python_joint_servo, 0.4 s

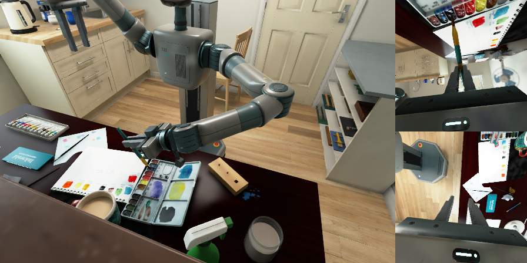R joints 149 20 -123 84 -36 92 134, 541 -117 377, 0 0 -100, 100 8 0, 45. L joints 92 54 -95 90 -28 52 106, 660 164 125, 7 -90 -42, 100 8 0, 13. Torso joints 488. Base. Camera 994 623 610, -67 -37 -64, -49 87 1
right.servo_j([2.597, 0.344, -2.148, 1.468, -0.637, 1.607, 2.345])
right.gripper.move(0.045)
left.servo_j([1.599, 0.946, -1.657, 1.577, -0.490, 0.908, 1.844])
left.gripper.move(0.013)
torso.move(0.488)
base.move(0.000, 0.000, 0.000)

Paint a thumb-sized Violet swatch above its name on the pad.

left.servo_j([1.598, 0.947, -1.659, 1.591, -0.495, 0.895, 1.850])
left.gripper.move(0.000)
base.move(0.000, 0.000, -0.001)
